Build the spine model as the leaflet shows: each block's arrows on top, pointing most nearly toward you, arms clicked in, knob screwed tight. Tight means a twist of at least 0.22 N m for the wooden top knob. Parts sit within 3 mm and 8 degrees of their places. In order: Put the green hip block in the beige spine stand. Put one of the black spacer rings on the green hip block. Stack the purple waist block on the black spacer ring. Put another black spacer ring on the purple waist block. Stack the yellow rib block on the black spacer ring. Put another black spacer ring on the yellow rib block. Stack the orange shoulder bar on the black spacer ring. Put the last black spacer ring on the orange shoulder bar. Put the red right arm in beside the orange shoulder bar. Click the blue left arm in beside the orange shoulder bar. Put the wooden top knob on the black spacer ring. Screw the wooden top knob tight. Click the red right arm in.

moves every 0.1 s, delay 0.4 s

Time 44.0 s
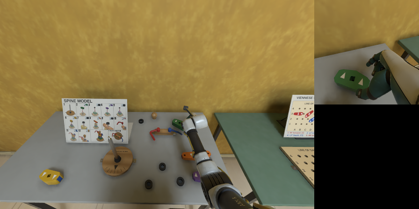C538 R552663404458585533563501578044t515507625i515588626m506544574r490540566l479539559e554626287

R495507502t500512500i500487500
R497502500t500512500i500488500
R499499499t500504500i500495500
Rt500501500i500497500m500500499
Rt501507499i501491499m500500497r500500498l500501498
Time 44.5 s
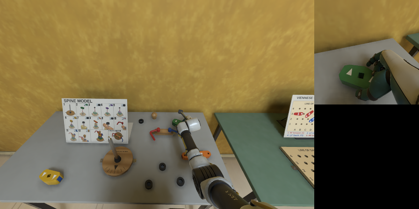C538 R547673408458585533563501578042t515507624i515585625m506543575r490540566l479539560e547623292

Rt501513498i501485498r500500497l500500497
Rt501515499i502484498m500500497r500500497
R499491499t501517498i502483497m500500497r500500497l501500497
R500479498m500500497r500500497
R504469491501504500500m500500497r500500497l501501498
R510467477500510500500m500500497r500500497l500500498
R515473462500515500500
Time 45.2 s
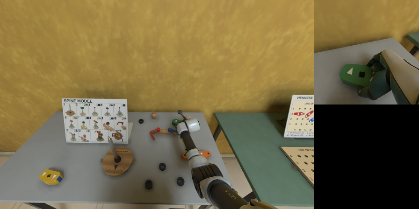C538 R547674408459585533563501578033t515513624i515578625m506544571r490540564l479539557e546622293

R519481454500518500500m500500497r500501497l500500498
R520490450500519500500
R521494450500520500500m500500497l500501498
R521496450500520500500
R521497450500520500500m500501499r499501499l500501499
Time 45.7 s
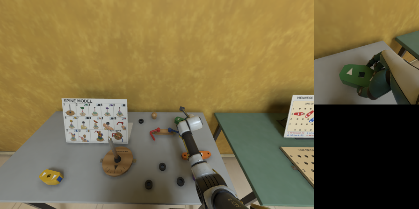C538 R551661398464585539574500567033t515513624i516578625m506544566r490540559l479539553e551630279

R521498450500519500500
R521498450500519500500
R522498449500520500500m500501499r500501499l500501500
R521498450500520500500
R521498450499520500500
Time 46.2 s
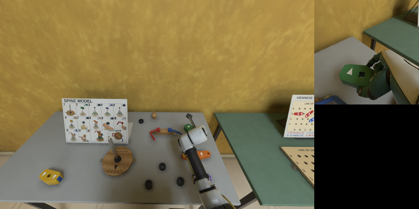C538 R561659376478585549591500541033t515513624i516578625m506544563r490541557l479541551e554636263

R521498451499520500500
R521498451500520500500
R521498451500520500500
R521498451500520499500
R521498452499520499500
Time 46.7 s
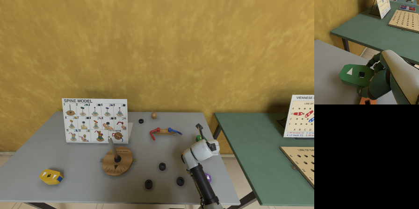C538 R573659352495584553600501509034t515513624i516578625m506545562r490542556l478542551e559638246

R519499456499518500500
R517498461499516500500
R514499468500513500500
R510499476500510500500
R506499485499507500500
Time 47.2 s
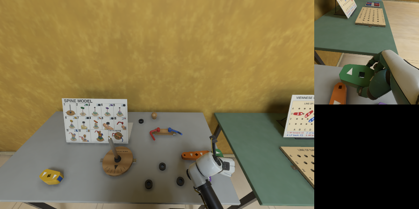C538 R584658327513584552597501475034t515513624i516578625m506545562r490542556l478542551e566635231

hold
hold
R499498501500500499500
hold
hold
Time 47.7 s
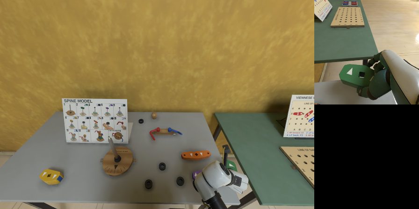C538 R591658312523585548590501456034t515513624i516578625m506545562r490542556l478542551e572631224

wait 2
R499499501
R499499502
hold
R498499501
hold
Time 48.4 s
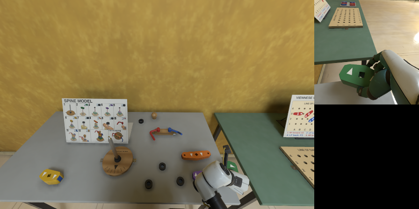C538 R592658312524585548589500455034t515513624i516578625m506545562r490542556l478542551e572631224

hold
Rt503517498r500501500
B500499506
B499498516
B498497528
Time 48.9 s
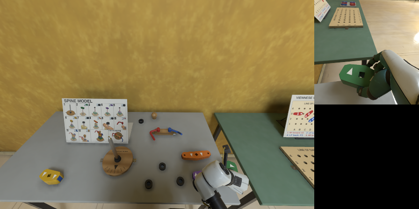C538 R592659312524585548589500455034t515513624i516578625m506545562r490542556l478542551e572631224

B497496539
B496495549
B496494558
R499498500 B495494565
B495493572
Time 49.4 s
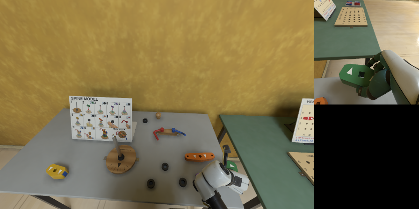C538 R592659312524585548589500455034t516513624i516578625m506545562r490543556l478542551e572631223

B495492576
Rt500517498 B495491578
B494491579
B494492578
B495492576
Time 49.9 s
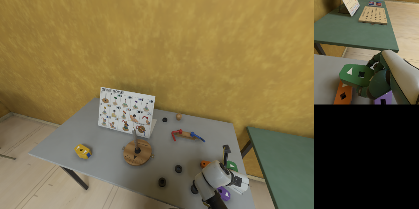C538 R592658312524585548589500455034t516513624i516578625m506545562r490543556l478542551e572631222

B496493571
B496493564
B496494557
B496495548
B497496537
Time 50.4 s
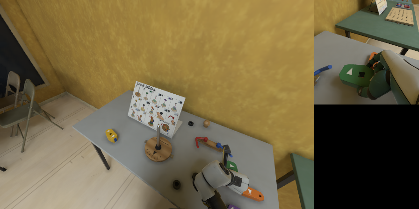C538 R592658312524585548589500455034t515513624i516578625m506545562r490543556l478542551e572631223

B498497527
B499499515
hold
hold
hold
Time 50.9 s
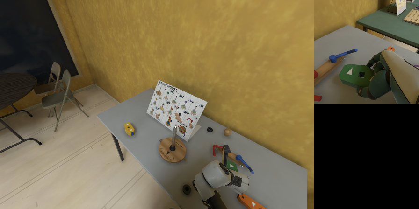C538 R592659312524585548589500455034t515513624i516578625m506545562r490543556l478542551e572631224

hold
R499512502
R499525504500499500500
R499530503
R499524502
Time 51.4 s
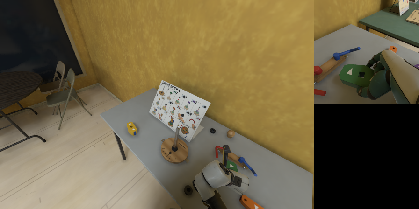C538 R592659312524585548589500455034t515513624i516578625m506545562r490543556l478542551e572631224

R499513501
R498504500
hold
Rt503517498i501484498
hold
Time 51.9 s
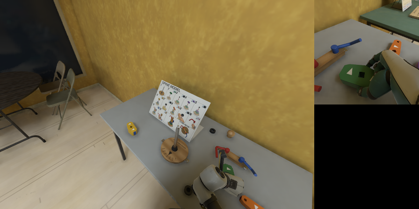C538 R592670313523585548590500456034t515513624i516578625m506545562r490543556l478542551e569632223

R499500501
R499504500
R499506500
R499506500501501501500t500517497
R499503500
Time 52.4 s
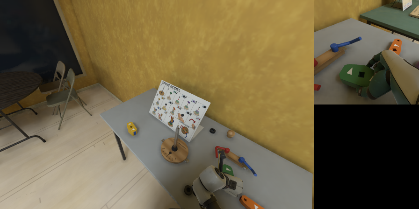C538 R592671313523585548590500456034t516512624i515578625m506545562r490543556l478542551e568632223

R499502500
R499501500t501509500i501491499
Rt501500500i500499500
R499499501500499500500t501498500i500502500
Rt501496500i500504500
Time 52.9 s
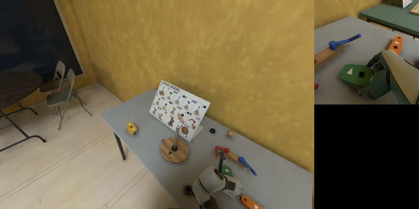C538 R592674313523584548589502455034t515513624i515578625m506545562r490543556l478542551e568633223

Rt500492500i500510500m500499503r500499502l500499501
Rt500494500m500498507r500498505l500500503
Rt499498500i500505500m500498507r500499504l500499504
R499497501t499499500i500503500m500499507r500497504
R499486506499497500500m500500505r500498504l501498504
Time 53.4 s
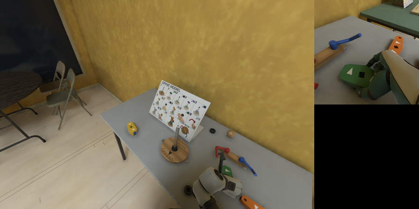C538 R592674313523584549590502456040t516509624i515581625m506545562r490543556l478542551e568632223

R499475513498493501500t500496500i500504500
R499472521496487501500m500501502r500500502l501499503
R498476526495483502500r500500502
R496481528494482502500m500500501l500500502
R494484528494481502500r500501501l500500501
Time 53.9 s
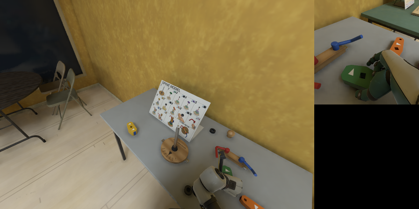C538 R592671315521585549591502458048t515504624i515590626m506543573r490539563l478540557e569632223

R493487527494480501500
R493488526494480501500
R493490525494481501500
R493491524495481501500
R492491523495480501500
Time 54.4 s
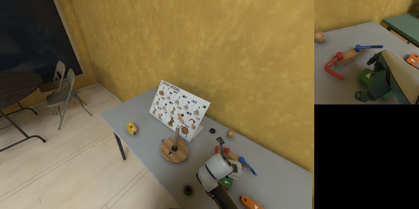C538 R590661327504590544599502486053t515501624i515593626m506544574r490540566l479539560e579630231

R492491522495480500500
R492492521495481500500
R492493520495481500500
R491493520495480501500
R491494519495480501500
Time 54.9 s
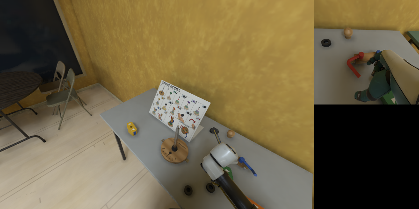C538 R586657339489593534598504521053t515501624i515593626m506543574r490540566l479539560e587626240

R491495519495481501500
R491496518496481502500
R490496517496480503500
R491497516496480503500
R491498515497480503500
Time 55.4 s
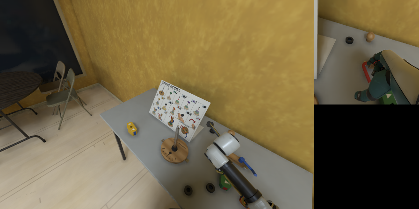C538 R582655348479596519585508552053t515501624i515593626m506543574r490540566l479539560e593622248

R491499515497481504500
R492499514497481505500
R492500513497481505500
R494501511498481505500
R494501509499481506500
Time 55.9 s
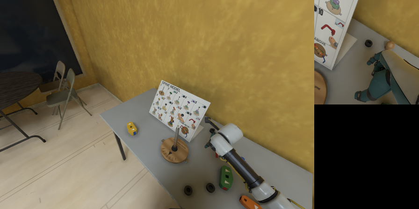C538 R577654356470595504562516577053t515501624i515593626m506543574r490540566l479539560e597618256

R496502507499481506500
R498502505499481506500
R500503503499481506500
R501504499499481506500
R504503496499481505500
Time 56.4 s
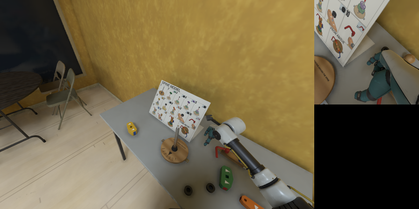C538 R574655361463592488531525592053t515501624i515593626m506543574r490540566l479539560e599614264

R507503493499480505500
R509502489499480504500
R510502486499480504500
R512501484500480504500
R514500482500480504500
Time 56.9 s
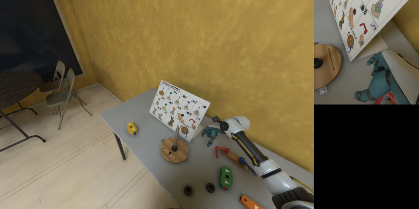C538 R575657361460588473496528596053t515501624i515593626m506543574r490540566l479539560e600610269

R515498480501480504500
R515497479501480504500
R516496478502481505500
R516494478502481505500
R516493477503481506500
